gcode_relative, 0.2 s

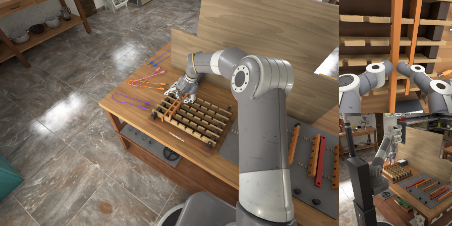R 600 434 140, 1 19 -98, 7 98 19, 4, tips 0 -16 175, 30 98 175, 0 12 177, -30 96 176. Base. Camera 4 193 872, 52 28 -81, 48 -88 0

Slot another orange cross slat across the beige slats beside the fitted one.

G91 G1 X-0.8 Y3.3 Z-12.7 A0.0 B0.0 C0.0 S0.0
